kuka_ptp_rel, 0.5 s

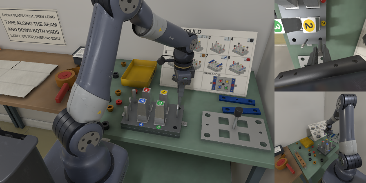R joints 34 34 88 0 58 41, 431 -250 125, 0 0 -100, 97 26 0, 15. Torso joints 526. Base. Camera -297 -297 681, 76 24 -61, 27 -96 -5

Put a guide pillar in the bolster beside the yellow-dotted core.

PTP_REL {A1 -0.04, A2 0.75, A3 0.30, A4 0.08, A5 -0.85, A6 -0.04}
GRIP(0.1)
